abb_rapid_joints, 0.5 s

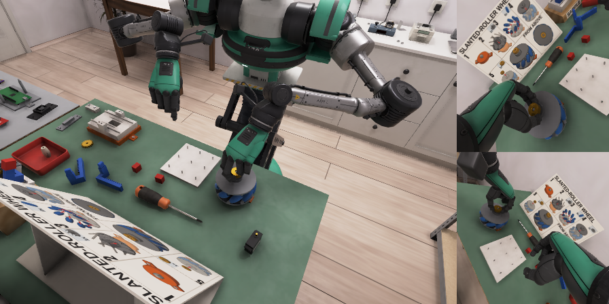R joints 72 54 -56 129 60 -81 43, 454 -101 988, 0 1 -100, 91 42 1, 16, tips 15 25 125, 15 68 126, 6 44 74, -10 41 66, -21 39 59. L joints 68 50 -63 117 50 -73 42, 513 115 910, 0 1 -100, -94 34 1, 22, tips 15 -28 124, 24 -64 125, 6 -66 125, -10 -40 60, -21 -40 54. Torso joints 230. Base. Camera 935 265 1408, -66 -28 -69, -42 91 4
T_ROB_R: MoveAbsJ [72.2,53.8,-56.2,128.8,60.3,-81.2,42.5], vmax, fine, tool0;
T_ROB_R: g_MoveTo 16.0;
T_ROB_R: Set_thumb [15.2,25.1,124.8];
T_ROB_R: Set_index [15.0,68.4,125.7];
T_ROB_R: Set_middle [6.2,43.8,74.1];
T_ROB_R: Set_ring [-10.0,40.7,65.5];
T_ROB_R: Set_little [-20.9,39.3,59.4];
T_ROB_L: MoveAbsJ [67.6,50.4,-63.2,116.7,49.6,-72.8,41.7], vmax, fine, tool0;
T_ROB_L: g_MoveTo 22.2;
T_ROB_L: Set_thumb [15.5,-28.1,124.2];
T_ROB_L: Set_index [23.7,-64.2,125.1];
T_ROB_L: Set_middle [6.2,-66.4,124.8];
T_ROB_L: Set_ring [-9.6,-40.3,59.6];
T_ROB_L: Set_little [-21.1,-39.9,54.1];
Set_torso [230.1];
Set_base [0.0,0.0,0.0];

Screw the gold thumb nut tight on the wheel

T_ROB_R: MoveAbsJ [72.2,53.8,-56.2,128.7,60.3,-81.2,42.4], vmax, fine, tool0;
T_ROB_R: g_MoveTo 15.7;
T_ROB_R: Set_thumb [15.3,25.1,124.8];
T_ROB_R: Set_index [14.7,68.1,125.7];
T_ROB_R: Set_middle [6.1,43.3,73.8];
T_ROB_R: Set_ring [-10.0,40.6,64.7];
T_ROB_R: Set_little [-21.4,39.3,58.8];
T_ROB_L: MoveAbsJ [70.2,46.2,-59.9,94.4,95.1,-71.9,-41.8], vmax, fine, tool0;
T_ROB_L: g_MoveTo 7.6;
T_ROB_L: Set_thumb [15.5,-48.0,118.3];
T_ROB_L: Set_index [22.6,-56.9,123.3];
T_ROB_L: Set_middle [6.1,-58.9,122.1];
T_ROB_L: Set_ring [-10.5,-42.1,56.2];
T_ROB_L: Set_little [-21.5,-42.0,51.0];
